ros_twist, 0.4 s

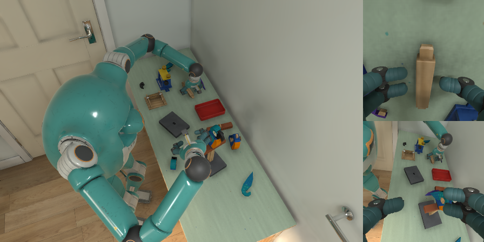R 398 -74 397, -21 79 -58, 84 45 30, 49, tips 0 -34 131, 12 33 132, -12 33 132. L 325 493 22, -15 23 -96, -81 -58 -1, 39, tips 0 29 129, 12 -28 130, -12 -28 130. Base. Camera 465 -626 1249, -10 59 -80, 99 16 -1

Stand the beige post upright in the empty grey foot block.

right_twist: {linear: {x: 0.000, y: 0.000, z: 0.000}, angular: {x: 0.00, y: 0.00, z: 0.00}}
right_gripper: {position: 0.050}
right_thumb: {thumb_x: 0.000, thumb_y: 0.000, thumb_z: 0.000}
right_index: {index_x: 0.000, index_y: 0.000, index_z: 0.000}
right_middle: {middle_x: 0.000, middle_y: 0.000, middle_z: 0.000}
left_twist: {linear: {x: -0.004, y: -0.001, z: -0.038}, angular: {x: 0.00, y: 0.00, z: -0.01}}
left_gripper: {position: 0.027}
left_thumb: {thumb_x: 0.000, thumb_y: -0.003, thumb_z: 0.000}
left_index: {index_x: 0.000, index_y: 0.013, index_z: 0.000}
left_middle: {middle_x: 0.000, middle_y: 0.013, middle_z: 0.000}
cmd_vel: {linear: {x: 0.000, y: 0.000}, angular: {z: 0.000}}
